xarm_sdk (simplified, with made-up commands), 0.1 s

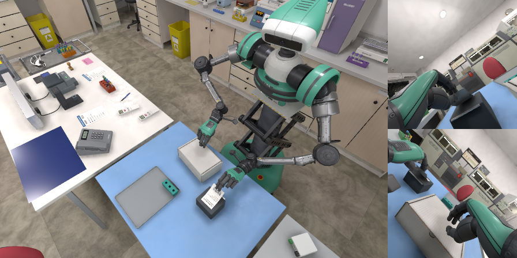R 506 -32 121, 38 5 -92, 86 33 38, 9, tips 15 35 123, 24 60 125, 6 59 124, -10 41 65, -21 39 59. L 600 213 116, 84 11 -53, -53 -7 -85, 0, tips 15 -43 123, 23 -53 125, 7 -52 126, -10 -42 56, -22 -42 51. Base. Camera 949 535 1070, -36 -55 -75, -82 57 -2
right.set_servo_cartesian([506.1, -31.5, 120.9, 157.7, 4.8, 109.0])
right.set_gripper_position(83)
right.move_thumb(15.3, 35.0, 123.2)
right.move_index(23.5, 60.0, 124.9)
right.move_middle(6.0, 58.8, 124.3)
right.move_ring(-9.8, 40.6, 65.3)
right.move_little(-21.1, 39.4, 58.9)
left.set_servo_cartesian([599.9, 212.8, 115.6, -122.1, -0.2, -82.5])
left.set_gripper_position(0)
left.move_thumb(15.1, -42.7, 123.2)
left.move_index(23.1, -53.1, 124.7)
left.move_middle(6.7, -52.2, 125.6)
left.move_ring(-10.0, -42.0, 56.0)
left.move_little(-21.7, -41.5, 50.7)
base.move(0.0, 0.0, 0.0)

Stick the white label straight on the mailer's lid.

right.set_servo_cartesian([520.3, -43.9, 122.9, 162.3, 5.7, 119.1])
right.set_gripper_position(32)
right.move_thumb(15.8, 40.8, 121.5)
right.move_index(23.0, 56.1, 124.0)
right.move_middle(6.0, 55.6, 123.5)
right.move_ring(-9.8, 40.5, 63.4)
right.move_little(-21.1, 39.3, 57.0)
left.set_servo_cartesian([602.7, 213.7, 132.1, -122.1, -0.2, -82.5])
left.move_thumb(17.1, -59.3, 116.0)
left.move_index(21.3, -44.5, 121.0)
left.move_middle(5.3, -41.3, 119.7)
left.move_ring(-10.2, -42.2, 55.9)
left.move_little(-21.2, -41.1, 50.9)
base.move(0.1, 0.1, 0.0)
